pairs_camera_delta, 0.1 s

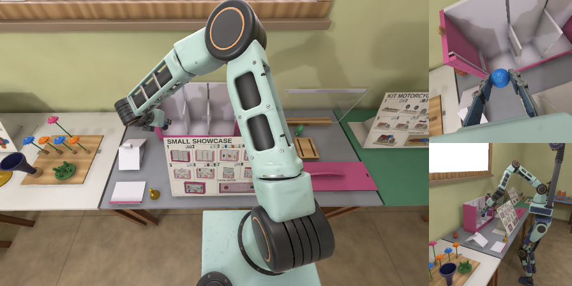R -235 -98 776, 3 -3 100, 99 10 -2, 45. Base. Camera 811, 0 -56 -83

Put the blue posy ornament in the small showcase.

position x=+17 y=-13 z=+36 rotation rx=+0.3 ry=-2.1 rz=-3.7 grip=-9 | base forward=+0 left=+0 turn_left=+0.0
